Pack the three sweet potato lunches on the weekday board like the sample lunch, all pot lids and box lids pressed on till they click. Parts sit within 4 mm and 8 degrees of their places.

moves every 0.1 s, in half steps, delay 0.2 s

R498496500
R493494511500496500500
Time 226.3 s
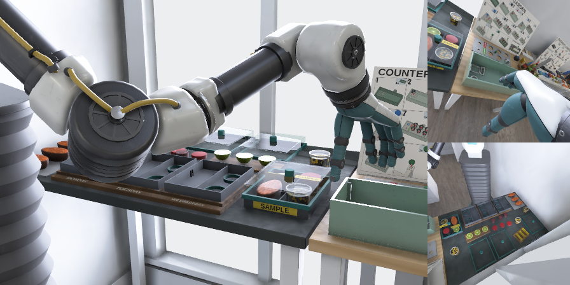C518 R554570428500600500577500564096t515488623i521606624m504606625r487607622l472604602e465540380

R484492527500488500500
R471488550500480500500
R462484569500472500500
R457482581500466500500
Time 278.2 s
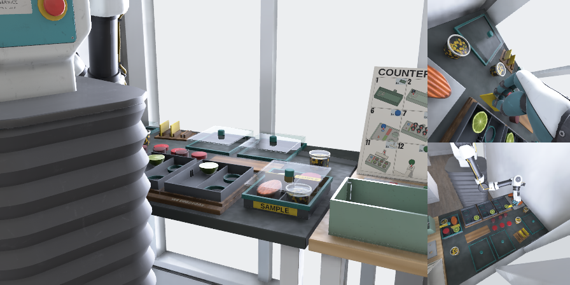C518 R418589585527594478547507588000t516542624i524554625m506554625r490543556l478541551e434563508

B480523500
B475530500
B475530500
R500498498 B480524500
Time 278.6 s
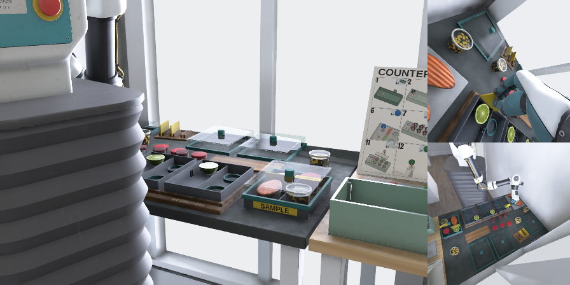C518 R417590577527594478547507588000t516542624i524554625m506554625r490543556l478541551e433563502

B489513500
hold
hold
hold
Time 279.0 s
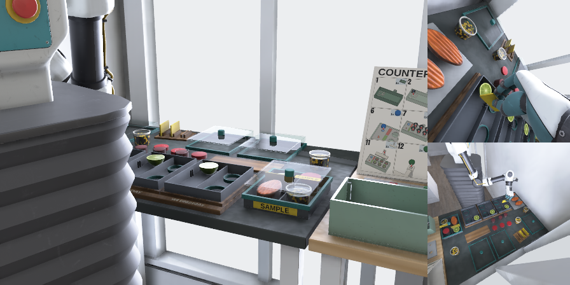C518 R415588564527594479547506588000t516542624i524554625m506554625r490543556l478541551e432563490

hold
Rt505543472i494474485m498479487
hold
hold
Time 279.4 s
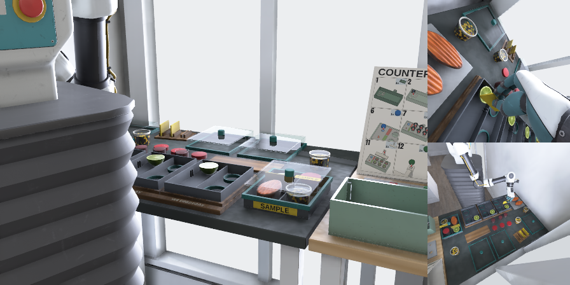C518 R416590567527594478547507588000t516542624i524554625m506554625r490543556l478541551e432563490

hold
R498508500500498502500
R496516496498496504500
R496522494498494504500
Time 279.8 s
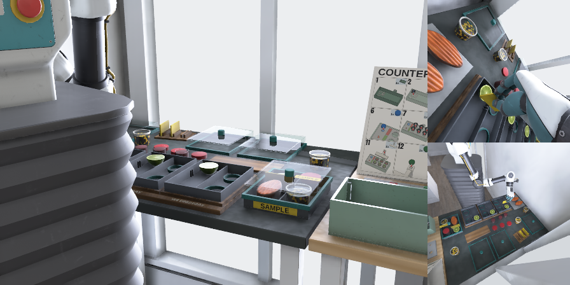C518 R415589566526594478547507588000t515542624i523554625m506554625r490543556l478541551e432563490

R498522494498494504500
R498518496
R500514498
R496510500
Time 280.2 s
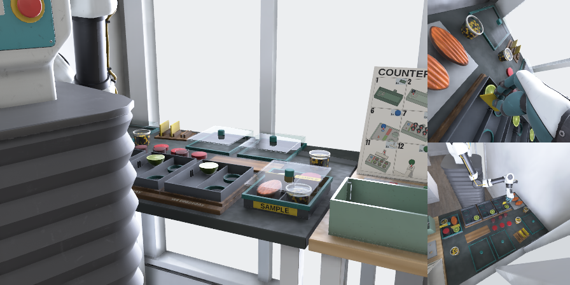C518 R415593566525594478544509589000t515542624i523554625m506554625r490543556l478541551e433564488

R496508500
R496504500
R498504498
R500502500
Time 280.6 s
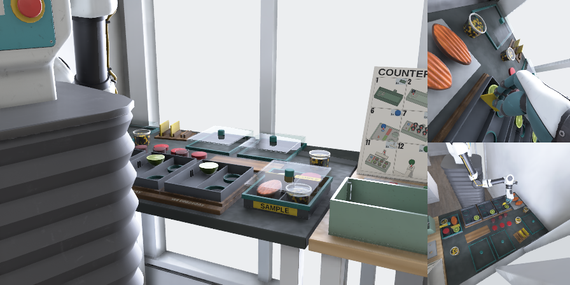C518 R414596566525594478543510590000t515542624i523554625m506554625r490543556l478541551e433564488

R502500502
R502498504
R502498504
R502498504
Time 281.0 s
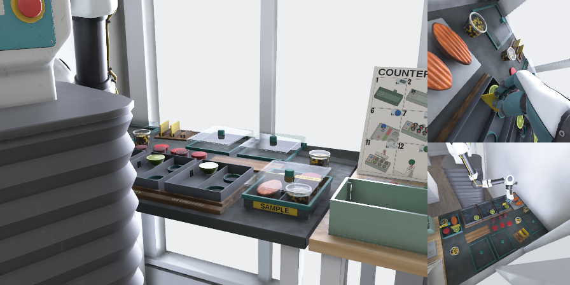C518 R415597567525594478543510590000t515542624i523554625m506554625r490543556l478541551e433564488

R502498504
R498500498508500495500
R493500490514500493500
R491504485515500491500
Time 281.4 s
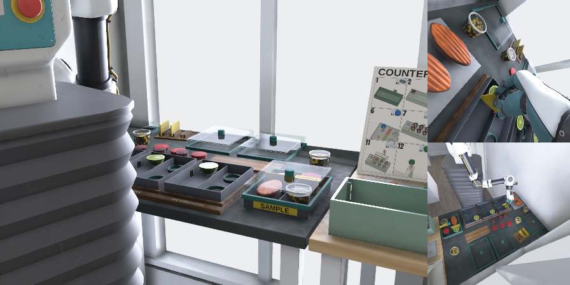C518 R415598567525594478543510590000t515542624i523554625m506554625r490543556l478541551e434563489

R493504486516500493500
R495502490510500495500
hold
Rt505542473
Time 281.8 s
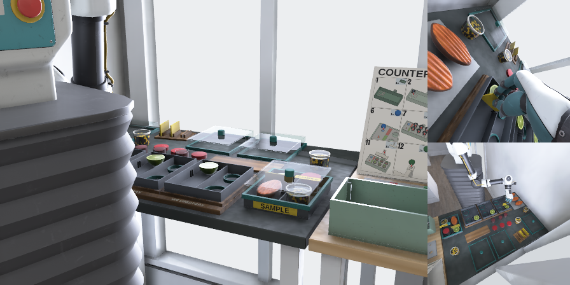C518 R414598566529595486544500590000t515542624i523554625m506554625r490543556l478541551e432565484

hold
hold
R498504498502500500500
R498508498504500498500
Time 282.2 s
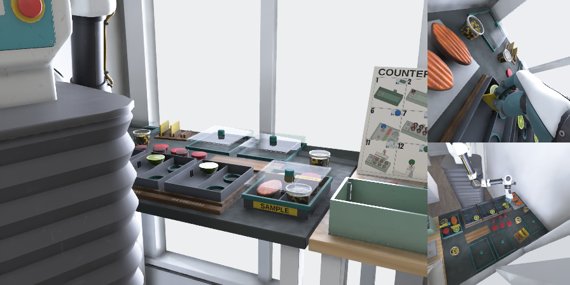C518 R414599566530595488544497590000t515542624i523554625m506554625r490543556l478541551e432565482

R498512496
R498510498
R500506498
R500502498
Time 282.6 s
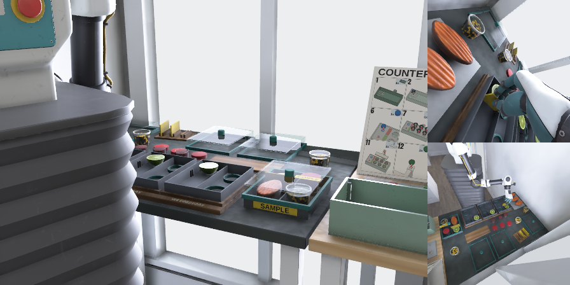C518 R414601566531594490544496590000t515542624i523554625m506554625r490543556l478541551e431565481

R500500498
hold
hold
hold
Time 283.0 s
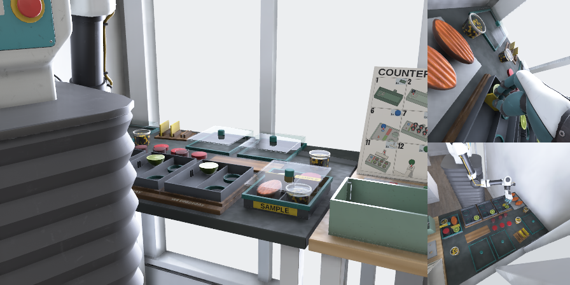C518 R414602566531595490544496590000t515542624i523554625m506554625r490543556l478541551e432565481

Rt502523490i497486494m499488494
Rt499500500i500499500m500499500
Rt500498500i500502500m500502500
Rt500497499i500504500m500504500
Rt500490499i500510499m500510499r500499502l500499501
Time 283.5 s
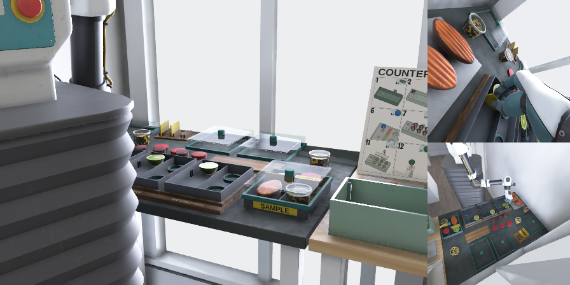C518 R414602566531595490544496590000t515540625i523555626m506555626r490543556l478541551e432565481

Rt500476499i500522499m500522499r500496504l501497503
Rt500474500i501524500m500523500r500499505l501498505
Rt500483500i500516500r500499503
Ri500507500r500500502l500500502
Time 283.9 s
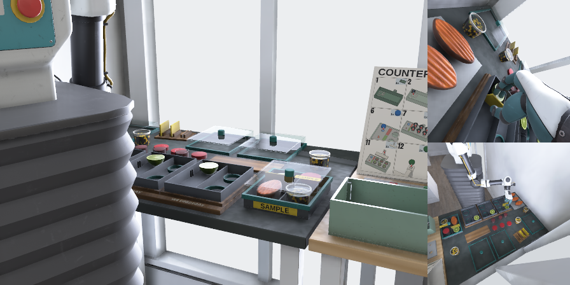C518 R414602566531595490544496590034t515523624i523572625m506572625r490540559l478539553e432565481

Ri500501500r500500502l500500502
R498498498r500500502
Rr500500502l501500502
R498496498r500500502
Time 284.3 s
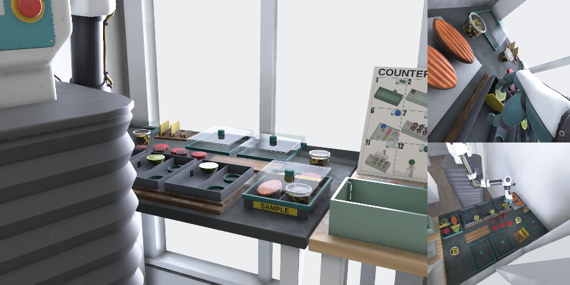C518 R414602566531595490544496590056t515511624i523583625m506582625r490541562l478539557e432565481

Rr500500502l500500502
R500492498r500500502
R500490498
R498484500500500502500
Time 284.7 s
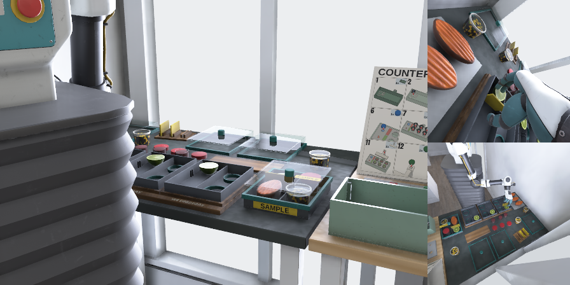C518 R414602566531595490544496590056t515511624i523582625m506582625r490541565l479539559e432565481

R494478502502500506500
R487472513505500512500
R474472526507500516500
R459474543509502521500
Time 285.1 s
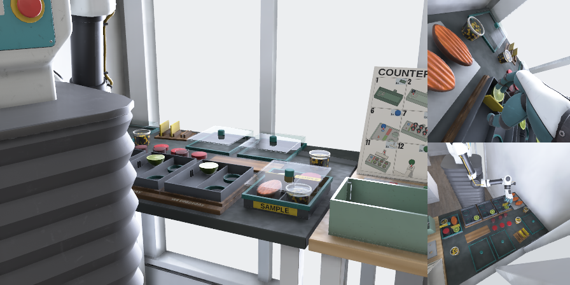C518 R413599566528595490544496590056t515511624i523582625m506582625r490541566l478539559e432565482

R446482556512502527500
R436488564512502531500
R432494569514502533500
R434494567514502533500
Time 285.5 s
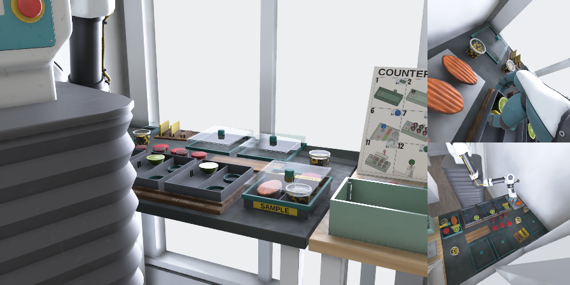C518 R405595575514599496545497589056t515511624i523582625m506582625r490541566l478539559e429564487

R444496558512502529500
R453496545510500523500
R464496534509500519500
R475496522507500514500
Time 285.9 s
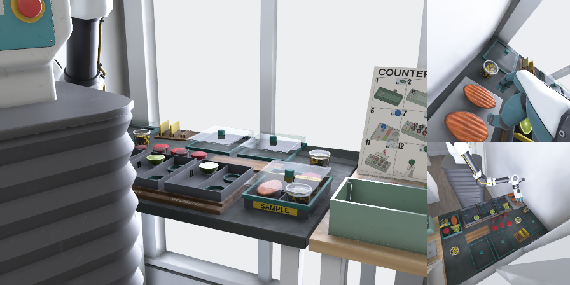C518 R392595588494600504547500588056t515511624i523582625m506582625r490541566l478539559e425560494

hold
hold
hold
hold
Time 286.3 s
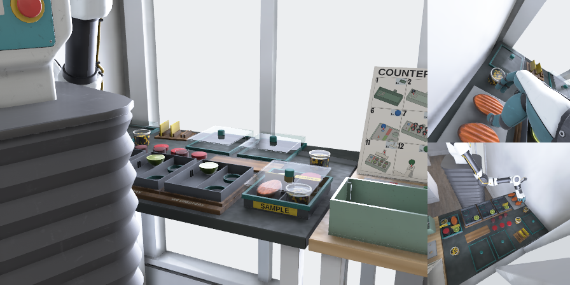C518 R388595592486599507547500588056t515511624i523582625m506582625r490541566l478539559e423559497

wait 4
R500512496
R500528496
R500538496
R500534498
R500528498
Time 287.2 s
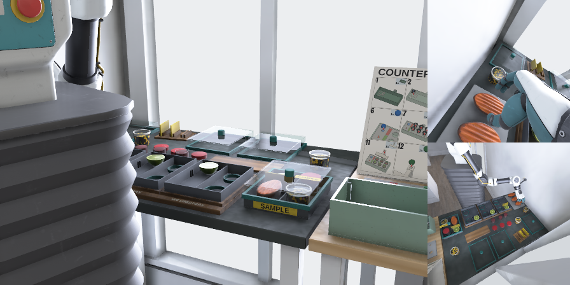C518 R388598592486599507547500589056t515511624i523582625m506582625r490541566l478539559e423559497

R500520496
R500508498
hold
hold
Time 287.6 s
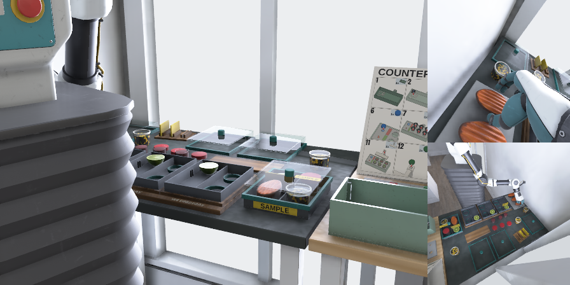C518 R388604592486599507547500588056t515511624i523582625m506582625r490541566l478539559e423559496

hold
Rt500506500i500495500m500495500
hold
Ri500495500m500495500
Rt500503500i500499500m500499500l501500499
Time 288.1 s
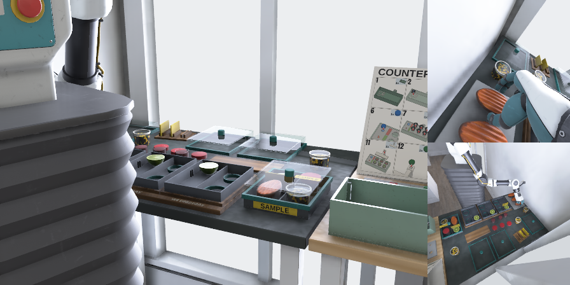C518 R388605592486599507547500588051t515514624i523580625m506579625r490541566l478539559e423559496

Rt500499500l501500500
Rt500502500i500499500m500499500r500500499l500500499
Rr500500498l500501498
Rm500498500r500500497
R502496500t500503500i500498500m500498500l500501498
R502496504r500500498
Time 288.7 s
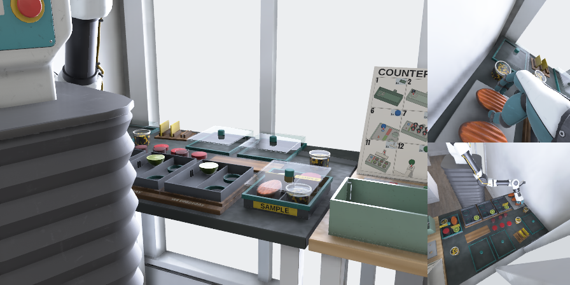C518 R388605592486599507547500588044t515518624i523576625m506577625r490541565l479539558e423559496

R504496506m500498500
R504498506
R504498504t500501500
R502496504r500500501
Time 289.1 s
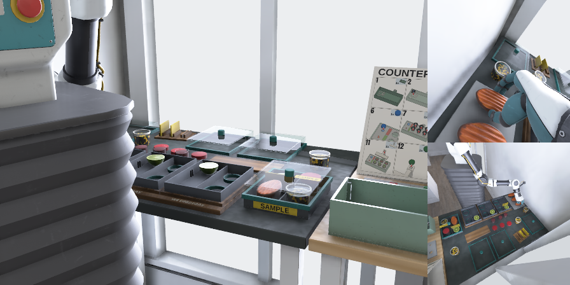C518 R388605593486599507547500588041t515519624i523575625m506575625r490541562l478540556e423559497

R502496502l501499501
hold
Rr500500501
Rt500501500l500500501
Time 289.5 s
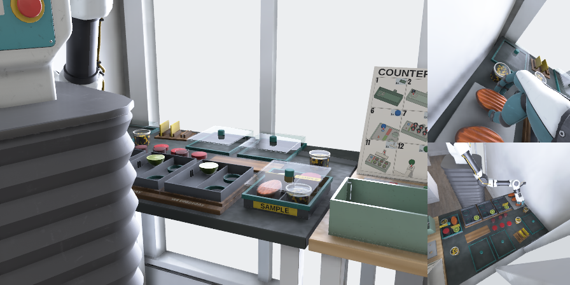C518 R389605594486599507547500588041t515519624i523575625m506575625r490541563l479540557e424558498

Rr500500501
hold
R500502498t501500500m500501500
R500512498t500497500i500503500m500503500r500500501l500500501
R500518496t500494500i500506500m500506500r500500502
R498518496t500494500i500507500m500506500l500500501
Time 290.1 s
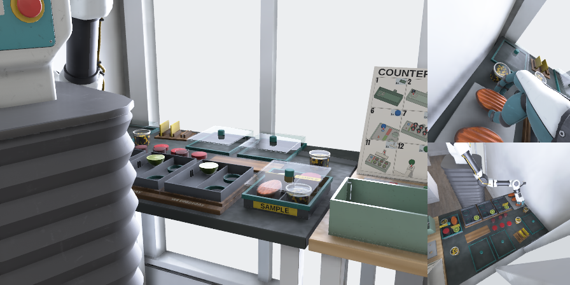C518 R389605594486599507547500588042t515518624i523575625m506575625r490541564l479539558e424558498

R498510498t500496500l500500501
hold
hold
hold
